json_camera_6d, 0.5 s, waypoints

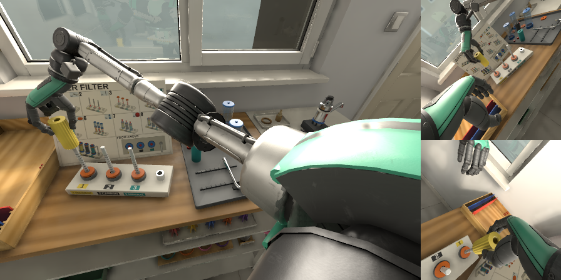R -408 -35 485, -6 77 64, -87 28 -41, 31, tips 16 24 124, 23 70 125, 6 70 125, -10 42 56, -22 41 51. L -452 113 263, -4 77 64, -16 62 -76, 50, tips 15 -14 124, 21 -79 125, 4 -79 125, -12 -80 122, -27 -82 109. Base. Head -45 37. Camera 541, 5 -77 -64
{"right": {"position": [-0.408, -0.035, 0.485], "rotation": [0.498, 0.575, -0.649, -0.865, 0.282, -0.414], "gripper": 0.031, "thumb": [0.016, 0.024, 0.124], "index": [0.023, 0.070, 0.125], "middle": [0.006, 0.070, 0.125], "ring": [-0.010, 0.042, 0.056], "little": [-0.022, 0.041, 0.051]}, "left": {"position": [-0.452, 0.113, 0.263], "rotation": [0.986, 0.133, -0.096, -0.159, 0.624, -0.765], "gripper": 0.050, "thumb": [0.015, -0.014, 0.124], "index": [0.021, -0.079, 0.125], "middle": [0.004, -0.079, 0.125], "ring": [-0.012, -0.080, 0.122], "little": [-0.027, -0.082, 0.109]}, "base": [0.000, 0.000, 0.000], "head": [-0.792, 0.643]}

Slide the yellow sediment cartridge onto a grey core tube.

{"right": {"position": [-0.409, -0.007, 0.508], "rotation": [0.498, 0.574, -0.650, -0.865, 0.282, -0.414], "gripper": 0.016, "thumb": [0.018, 0.058, 0.111], "index": [0.021, 0.051, 0.119], "middle": [0.006, 0.053, 0.119], "ring": [-0.010, 0.042, 0.057], "little": [-0.021, 0.041, 0.051]}, "left": {"position": [-0.452, 0.113, 0.263], "rotation": [0.986, 0.133, -0.096, -0.159, 0.624, -0.765], "gripper": 0.050, "thumb": [0.015, -0.014, 0.124], "index": [0.021, -0.079, 0.125], "middle": [0.004, -0.080, 0.125], "ring": [-0.012, -0.080, 0.122], "little": [-0.027, -0.082, 0.109]}, "base": [0.000, 0.000, 0.000], "head": [-0.792, 0.643]}
